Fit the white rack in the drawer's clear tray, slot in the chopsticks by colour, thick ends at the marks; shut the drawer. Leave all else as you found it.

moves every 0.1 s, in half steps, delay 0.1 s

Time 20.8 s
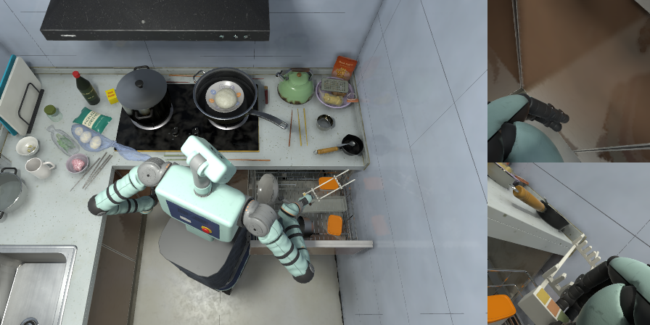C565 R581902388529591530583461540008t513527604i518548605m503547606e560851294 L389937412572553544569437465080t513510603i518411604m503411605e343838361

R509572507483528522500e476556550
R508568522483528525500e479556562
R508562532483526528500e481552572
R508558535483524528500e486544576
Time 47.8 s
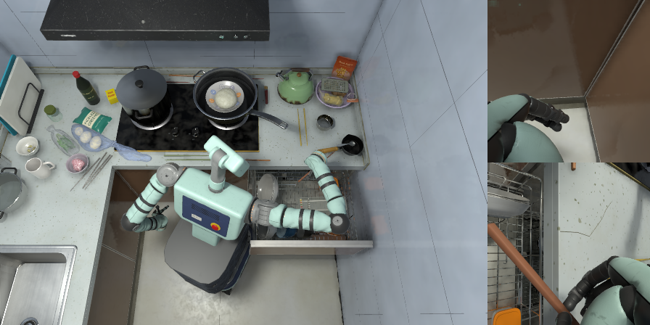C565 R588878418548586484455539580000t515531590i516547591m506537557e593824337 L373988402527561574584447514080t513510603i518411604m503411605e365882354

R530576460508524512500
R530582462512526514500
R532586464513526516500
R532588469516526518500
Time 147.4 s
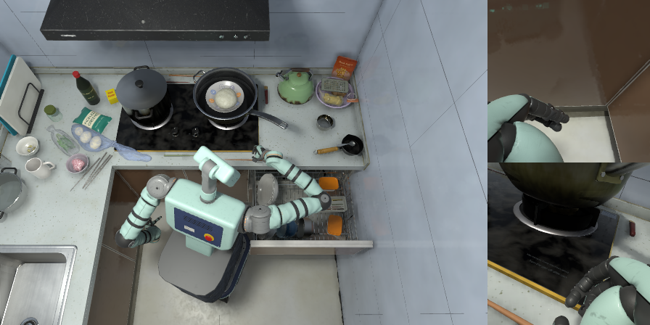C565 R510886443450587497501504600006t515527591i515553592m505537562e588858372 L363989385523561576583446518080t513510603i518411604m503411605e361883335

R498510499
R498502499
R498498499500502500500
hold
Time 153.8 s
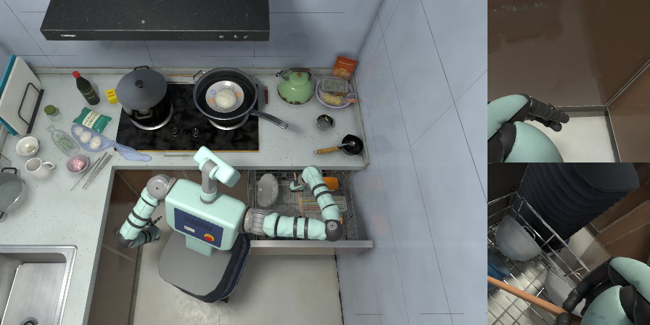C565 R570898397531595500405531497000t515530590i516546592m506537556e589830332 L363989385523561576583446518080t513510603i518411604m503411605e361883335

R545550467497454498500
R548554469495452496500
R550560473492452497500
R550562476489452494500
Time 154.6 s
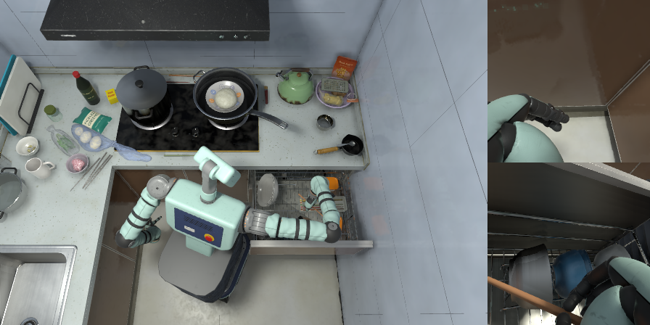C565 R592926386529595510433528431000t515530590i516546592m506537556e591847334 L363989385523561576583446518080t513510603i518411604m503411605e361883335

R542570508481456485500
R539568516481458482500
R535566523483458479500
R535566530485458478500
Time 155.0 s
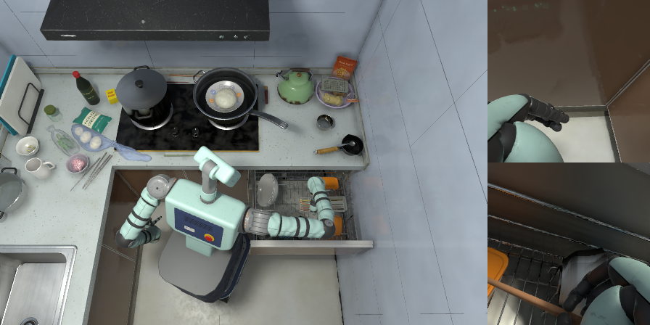C565 R602942388536593507463521410000t515530590i516546592m506537556e591864341 L363989385523561576583446518080t513510603i518411604m503411605e361883335

R532566541487462477500
R530564549491466480500
R526556554494474482500
R520546555497482485500
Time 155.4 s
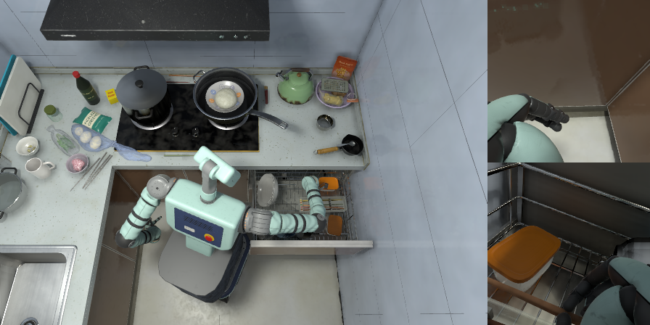C565 R610957397546589509491514401000t515530590i516546592m506537556e585880352 L363989385523561576583446518080t513510603i518411604m503411605e361883335

R514534547500490490500
R508522535502494494500
R503512525
R500508516
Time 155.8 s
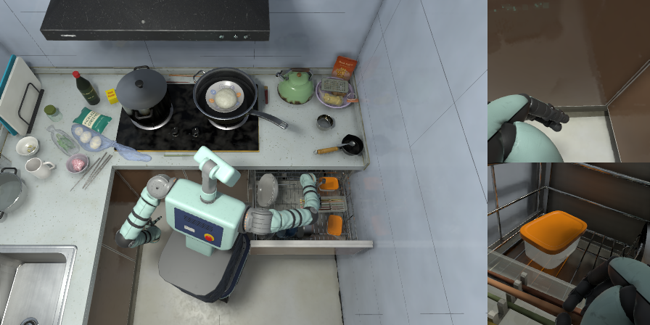C565 R613965406550586511499513401000t515530590i516546592m506537556e579888363 L363989385523561576583446518080t513510603i518411604m503411605e361883335

R499502507501500498500
hold
hold
R498504499
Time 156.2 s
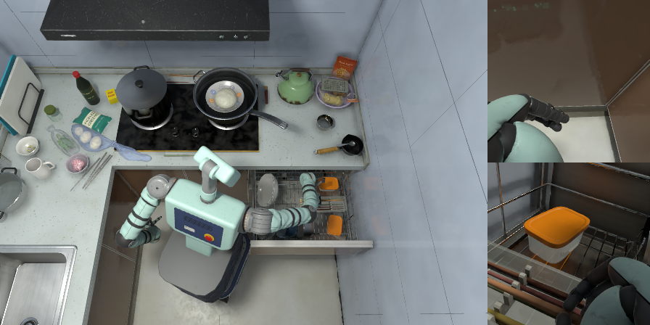C565 R614966407550586511499514401000t515530590i516546592m506537556e577890366 L363989385523561576583446518080t513510603i518411604m503411605e361883335

R499512502501502498500
R499514502
R497512500
hold
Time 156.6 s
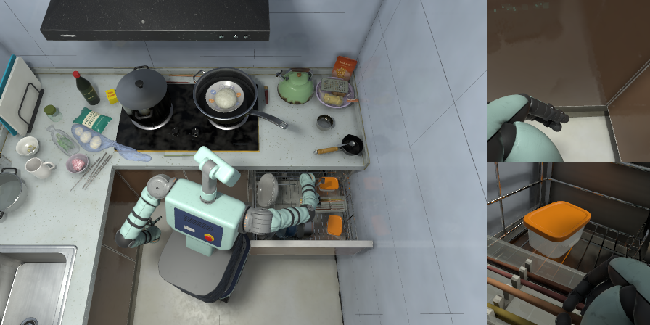C565 R614969408551586511498514401000t515530590i516546592m506537556e576891367 L363989385523561576583446518080t513510603i518411604m503411605e361883335

R498498499
hold
hold
R500498497
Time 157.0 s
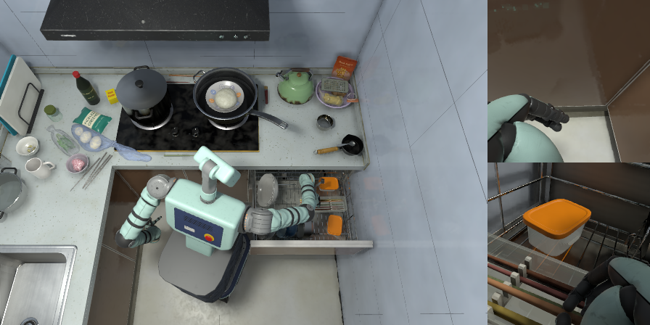C565 R613970408551585511498514401000t515530590i516546592m506537556e575892368 L363989385523561576583446518080t513510603i518411604m503411605e361883335

R501498496501500498500
hold
hold
hold
Rt500501500i500499500
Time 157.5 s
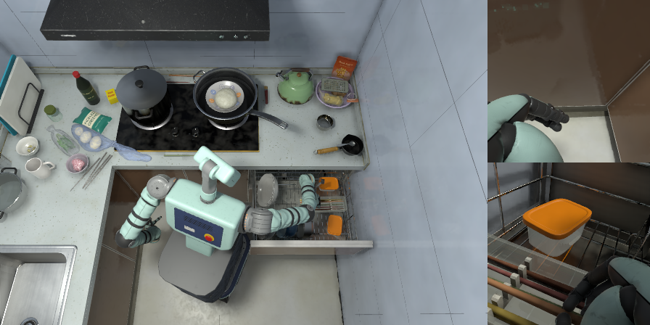C565 R614970407551585512498515401000t515530590i516546592m506537556e575892367 L363989385523561576583446518080t513510603i518411604m503411605e361883335

Rt501500500i500499500
Rt500499500i500501500
Rt500498500i500502500
Rt500497500i500503500
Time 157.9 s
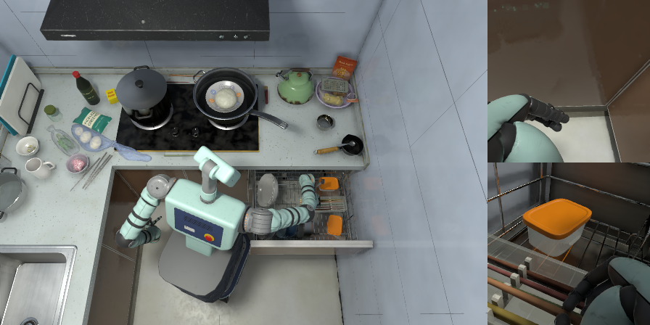C565 R614970407551585512498515401000t515529591i515547592m506537556e575892367 L363989385523561576583446518080t513510603i518411604m503411605e361883335

Rt500497500i500505500
Rt500498500m500500503
Rm500500504
Rm500500505
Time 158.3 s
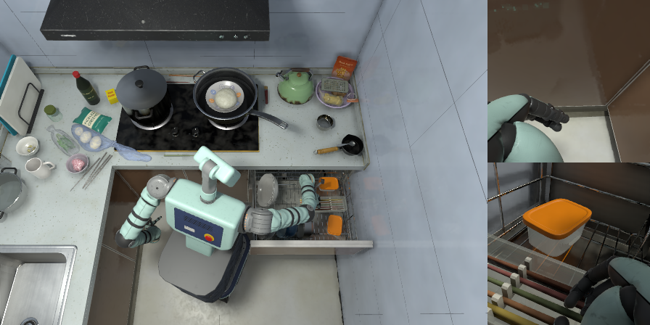C565 R614970407551585512498515401005t515526591i515552592m505537559e575892367 L363989385523561576583446518080t513510603i518411604m503411605e361883335

hold
hold
R500492500
R500486500
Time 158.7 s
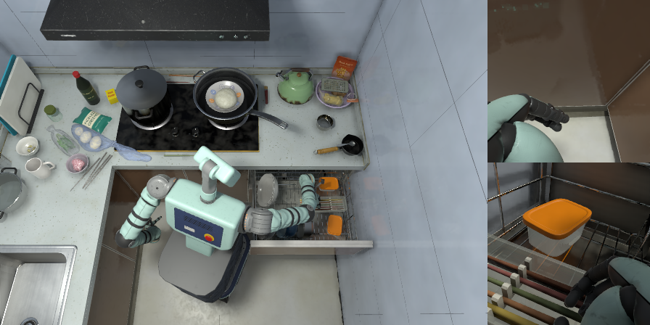C565 R614970407551585512498515401006t515526591i515553592m505537562e575892367 L363989385523561576583446518080t513510603i518411604m503411605e361883335

R498480499
R498472499
R500464500
R489460494
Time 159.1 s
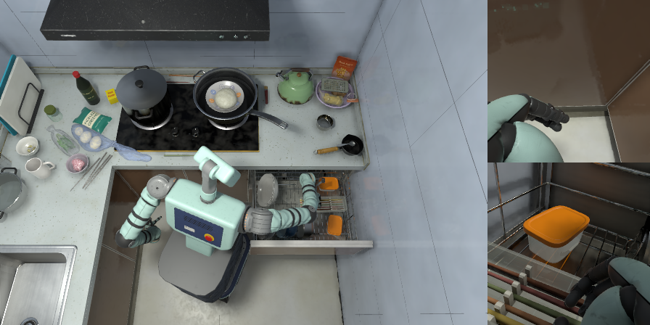C565 R614966407551585512498515401006t515526591i515553592m505537562e577890366 L363989385523561576583446518080t513510603i518411604m503411605e361883335

R471458485
R465464480
R469472481
R480482489
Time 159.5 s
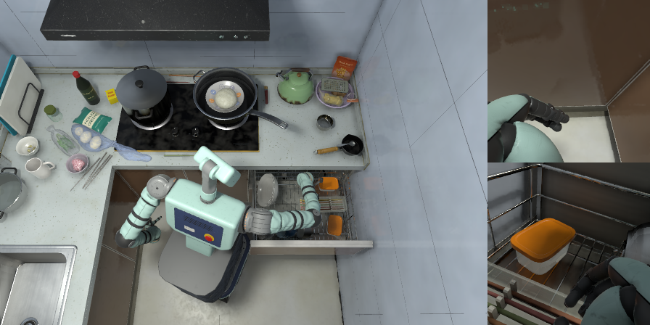C565 R608958404551585512499515401006t515526591i515553592m505537562e581886360 L363989385523561576583446518080t513510603i518411604m503411605e361883335

R491492495
hold
hold
hold
Re487524494
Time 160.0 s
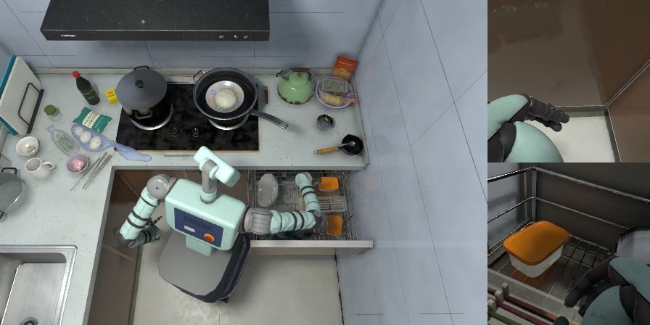C565 R606957403551585512498515401006t515526591i515553592m505537562e582885358 L363989385523561576583446518080t513510603i518411604m503411605e361883335

Re474546484
Re467554484
Re463556486
Re459554490
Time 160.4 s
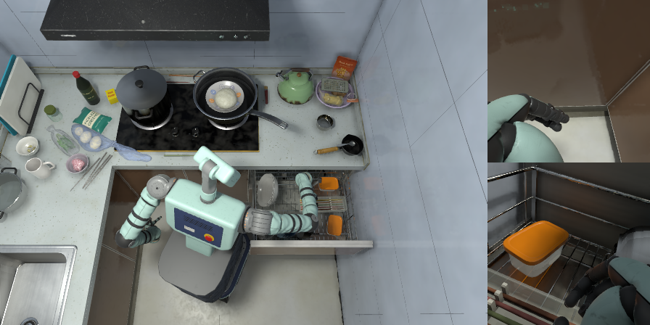C565 R606956404551585512498515401006t515526591i515553592m505537562e575895354 L363989385523561576583446518080t513510603i518411604m503411605e361883335

Re455552495
R498496496e457546496
R498486483500500497500e480522487
R497474469498502499500e502502471
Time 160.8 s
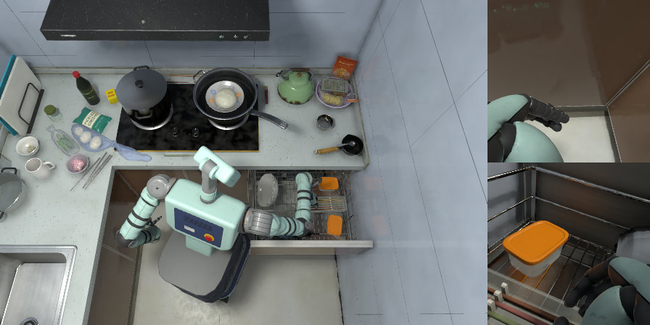C565 R606956403551586512498515401006t515526591i515553592m505537562e568904351 L363989385523561576583446518080t513510603i518411604m503411605e361883335

R488452457500506500500e525478456
R474434456503510502500e563432453
R500494500502500501500
hold
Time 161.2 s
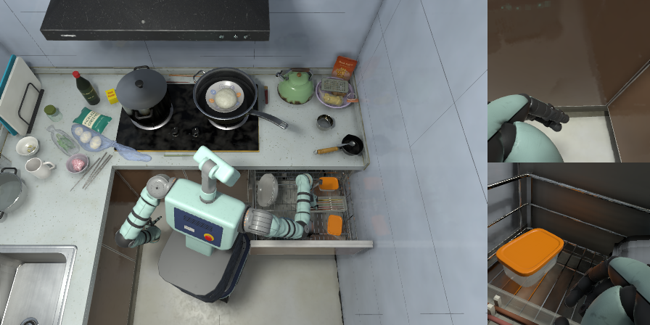C565 R606954400551585511497514401006t515526591i515553592m505537562e569904349 L363989385524561576583446518080t513510603i518411604m503411605e361883335

R498498499
hold
hold
Re510490503
Re532466502
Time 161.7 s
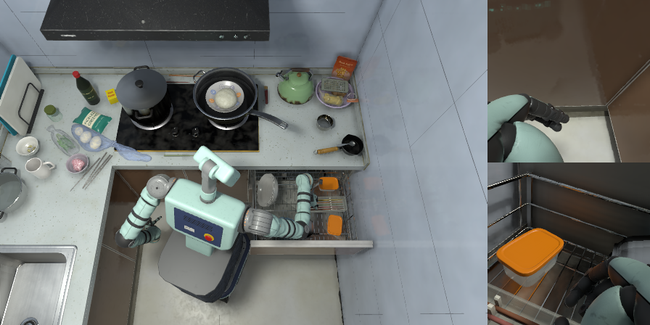C565 R606953400551585511497515401006t515526591i515553592m505537562e569904349 L363989385524561576583446518080t513510603i518411604m503411605e361883335

R500496500e546448506
Re547442512
Re543440517
Re538440520
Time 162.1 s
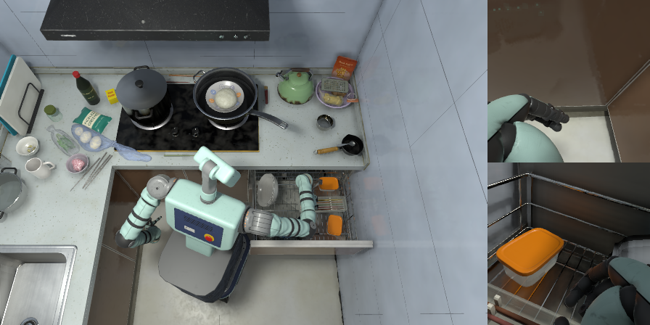C565 R606954400551585511498515401006t515526591i515553592m505537562e579891351 L363989385523561576583446518080t513510603i518411604m503411605e361883335

Re533442523
Re527444527
Re518458522
hold
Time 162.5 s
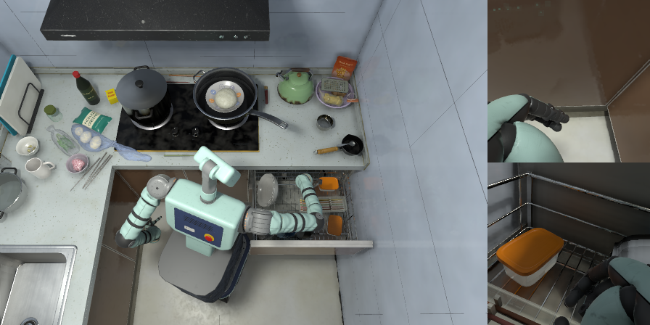C565 R606954400551585511498515401006t515526591i515553592m505537562e584881355 L363989385523561576583446518080t513510603i518411604m503411605e361883335

hold
R500496500500500500500
hold
R498496499
R498494493 L502502497
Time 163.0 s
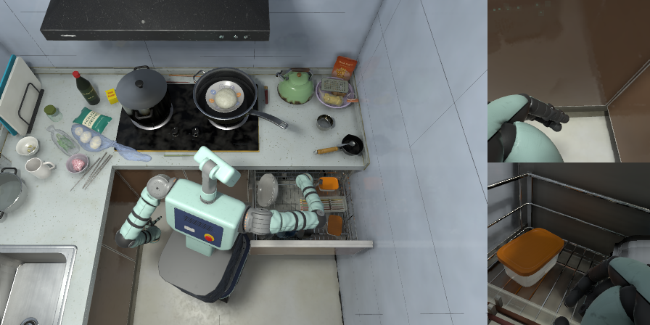C565 R606953400551585511497515401006t515526591i515553592m505537562e585879356 L363989385523561576583446518080t513510603i518411604m503411605e361883335

R499490489 L506506492498502499500
R498482480 L513510487495504496500
R497472472 L518516484495506496500
R506444467507516501500 L521520481494506498500
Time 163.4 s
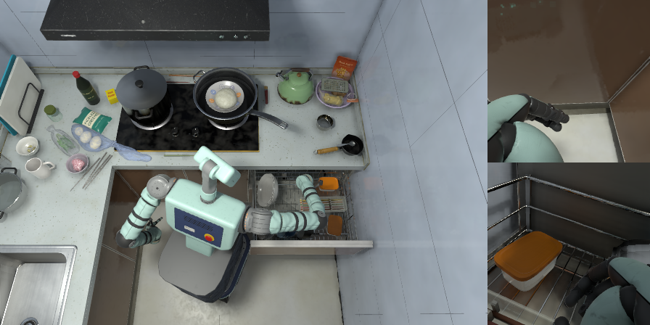C565 R606952398551585511497515401006t515526591i515553592m505537562e587877354 L365991384525562574582446517080t513510603i518411604m503411605e361884335

R520412465513536503500 L522520479492506497500
R524410470516552502500 L520516478492506497500
R523424477520562501500 L517514478492506497500
R523432480522568497500 L519514479492506497500
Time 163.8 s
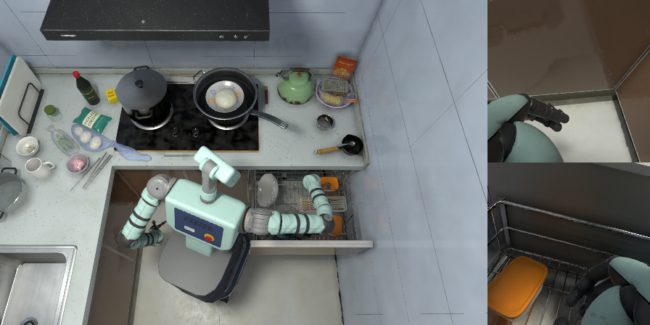C565 R609936390552585507474523406006t515526591i515553592m505537562e591863347 L370995379530565570582445516080t513510603i518411604m503411605e363886335

R523434480524570496500 L517512478494506498500
R522436482523570493500 L515508478494506498500
R522436482520568491500 L512506479494506498500
R523436480519568489500 L509504479494506501500
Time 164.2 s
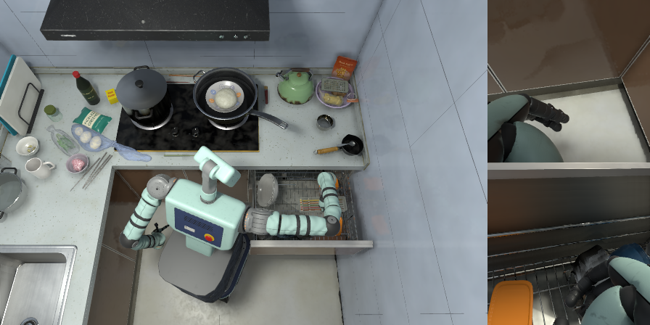C565 R614922386556583493433540437006t515526591i515553592m505537562e592850341 L374998374534567565582444515080t513510603i518411604m503411605e364887335

R523438480519568489500 L509502479494504501500
R523440480517568488500 L506500479496504499500
R522440479516568487500 L505498481496504499500
R523438477514568486500 L502496481496504502500
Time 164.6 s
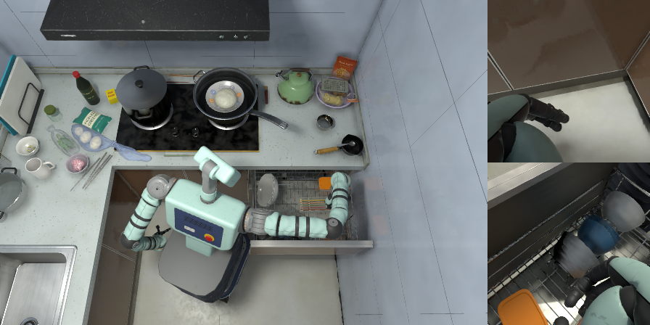C565 R620909381555580475416552485006t515526591i515553592m505537562e591838335 L377999370537570561582445514080t513510603i518411604m503411605e365887334

R524438476512566484500 L499494482496506502500
R524440476512566484500 L497492482496506502500
R524440476512566482500 L495490483496504502500
R524440473511566480500 L492488484498504503500
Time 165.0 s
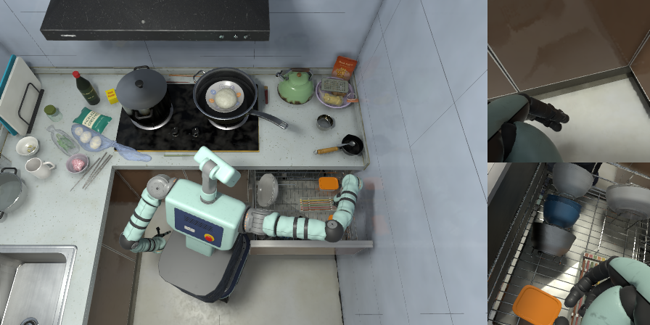C565 R625896375546578457428561533006t515526591i515553592m505537562e588827330 L377998365538572557583446513080t513510603i518411604m503411605e365885333

R525440472511566480500 L491486485499504504500
R524440470509566479500 L490484484499504504500
R523442467505566478500 L487482484499504504500
R522442466503564477500 L484480488498504506500
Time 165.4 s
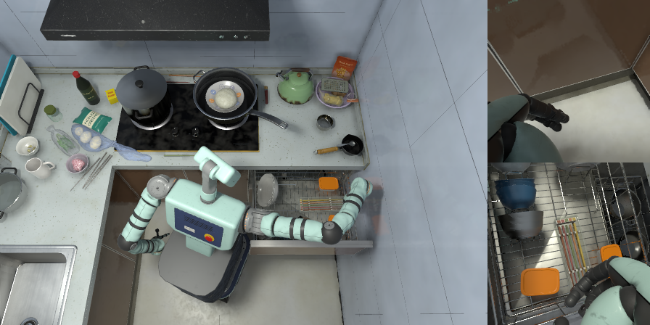C565 R631883369531575442465566567006t515526591i515553592m505537562e583817326 L375995362537575555585449511080t513510603i518411604m503411605e364881331

R520442465502562476500 L482476488498504506500
R517444462497560478500 L483476489501504506500
R516444461496556479500e487480497 L482476491501504506500
R514444460494546482500e487482497 L482478493501502506500
